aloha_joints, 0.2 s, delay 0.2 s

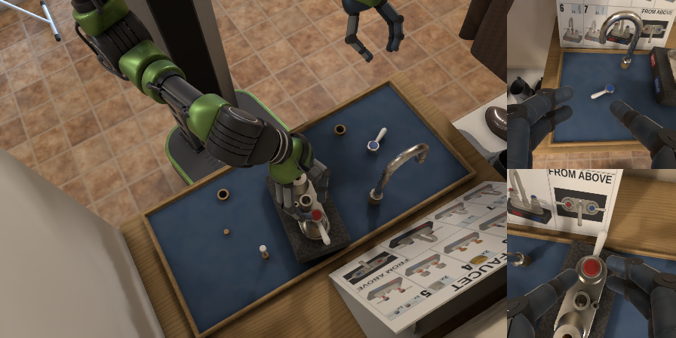R joints -4 10 93 38 -75 77, 639 -129 165, 53 -3 -84, 5 -100 7, 29, tips 0 -23 144, 12 24 147, -12 23 146. L joints 20 -15 118 -120 91 -137, 491 203 210, 73 -21 -65, -28 -96 0, 39, tips 0 28 145, 12 -27 147, -12 -27 147. Torso joints 804. Base. Camera 833 -324 914, -40 19 -90, 63 76 -12
[0.352, -0.260, 2.061, -2.099, 1.593, -2.391, 0.31, 0.000, 0.028, 0.145, 0.012, -0.027, 0.147, -0.012, -0.027, 0.147, -0.065, 0.167, 1.620, 0.656, -1.307, 1.344, 0.23, 0.000, -0.023, 0.144, 0.012, 0.024, 0.147, -0.012, 0.023, 0.146, 0.804, 0.000, 0.000, 0.000]

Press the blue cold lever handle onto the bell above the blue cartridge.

[0.343, -0.246, 2.045, -2.103, 1.601, -2.396, 0.30, 0.000, 0.028, 0.145, 0.012, -0.026, 0.147, -0.012, -0.027, 0.147, -0.058, 0.160, 1.637, 0.658, -1.321, 1.346, 0.26, 0.000, -0.025, 0.146, 0.012, 0.025, 0.146, -0.012, 0.024, 0.147, 0.804, 0.000, 0.000, 0.000]
